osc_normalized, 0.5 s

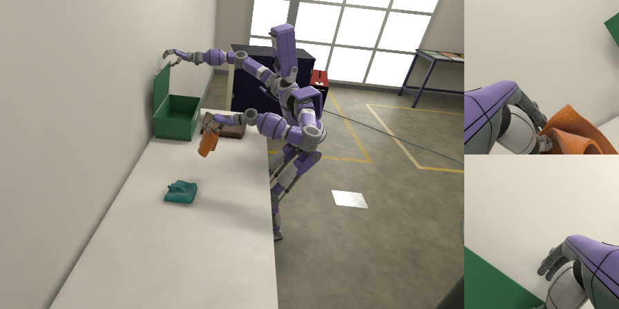R 704 -552 409, 83 0 -56, 56 0 83, 50, tips 15 14 124, 21 79 125, 4 79 125, -12 80 122. L 591 218 288, 54 -18 -82, -79 23 -57, 5, tips 15 -36 125, 22 -56 126, 5 -55 126, -12 -48 122. Base. Camera 925 1465 991, -29 -79 -54, -95 29 9

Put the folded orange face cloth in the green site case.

[0.000, 0.000, 0.000, 0.000, 0.000, 0.000, -0.03, 0.000, 0.000, 0.000, 0.000, 0.000, 0.000, 0.000, 0.000, 0.000, 0.000, 0.000, 0.000, 0.115, -0.129, 0.160, 0.054, 0.116, 0.216, 1.00, 0.000, 0.000, 0.000, 0.000, 0.000, 0.000, 0.000, 0.000, 0.000, 0.000, 0.000, 0.000, 0.000, 0.000, 0.000]
